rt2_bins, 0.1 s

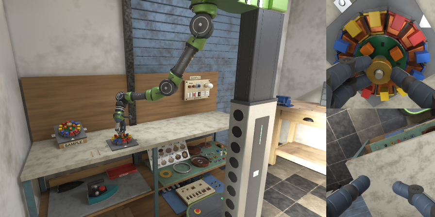R 268 -477 319, 0 0 -100, 24 97 0, 66, tips 0 -21 146, 12 104 128, -12 21 147. L 429 606 82, 3 -3 -100, -73 68 -5, 19, tips 0 19 145, 12 -19 147, -12 -16 146. Base. Camera -700 905 519, 85 -48 -23, -49 -87 -1

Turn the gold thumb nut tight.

0 128 128 128 128 128 128 122 128 128 128 128 128 128 128 128 128 128 128 128 128 128 114 249 128 128 128 128 128 128 128 128 128 128 128 128
